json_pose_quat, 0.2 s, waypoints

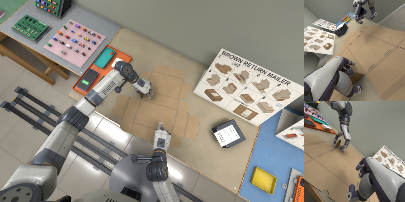R 393 -27 871, 34 4 -94, 93 15 35, 30, tips 16 16 107, 16 78 108, 6 44 74, -10 40 66, -22 39 59. L 578 138 833, 0 0 -100, 7 100 0, 56, tips 15 -14 124, 21 -102 125, 4 -69 125, -13 -66 121, -27 -65 109. Base. Camera 306 -1 1645, 29 9 -95, 35 -94 2
{"right": {"position": [0.393, -0.027, 0.871], "rotation": [0.121, 0.637, 0.750, 0.128], "gripper": 0.030, "thumb": [0.016, 0.016, 0.107], "index": [0.016, 0.078, 0.108], "middle": [0.006, 0.044, 0.074], "ring": [-0.010, 0.040, 0.066], "little": [-0.022, 0.039, 0.059]}, "left": {"position": [0.578, 0.138, 0.833], "rotation": [0.000, 0.037, 0.999, 0.002], "gripper": 0.056, "thumb": [0.015, -0.014, 0.124], "index": [0.021, -0.102, 0.125], "middle": [0.004, -0.069, 0.125], "ring": [-0.013, -0.066, 0.121], "little": [-0.027, -0.065, 0.109]}, "base": [0.000, 0.000, 0.000]}

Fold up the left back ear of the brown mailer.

{"right": {"position": [0.385, -0.024, 0.870], "rotation": [0.134, 0.681, 0.707, 0.137], "thumb": [0.016, 0.015, 0.107], "index": [0.015, 0.079, 0.108], "little": [-0.021, 0.039, 0.060]}, "left": {"position": [0.578, 0.138, 0.828], "gripper": 0.055, "index": [0.021, -0.104, 0.125], "middle": [0.004, -0.064, 0.125], "ring": [-0.013, -0.061, 0.121], "little": [-0.027, -0.061, 0.109]}}
